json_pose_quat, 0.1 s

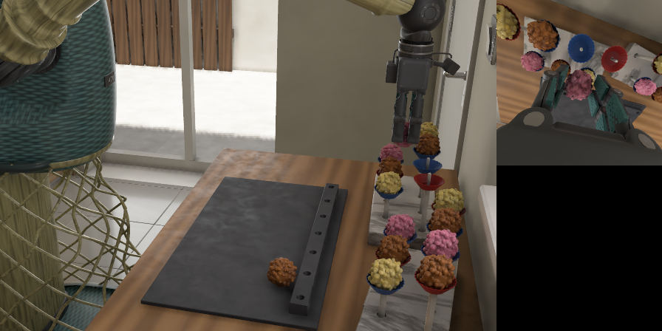R 918 -226 217, -1 1 -100, -3 -100 -1, 47. Base. Camera 841 -1386 627, -18 90 -40, 98 20 0
{"arm": {"position": [0.918, -0.226, 0.217], "rotation": [0.004, -1.000, 0.015, 0.004], "gripper": 0.047}, "base": [0.000, 0.000, 0.000]}

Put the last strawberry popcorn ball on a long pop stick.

{"arm": {"position": [0.960, -0.218, 0.231], "rotation": [0.003, -1.000, 0.016, 0.000], "gripper": 0.046}}
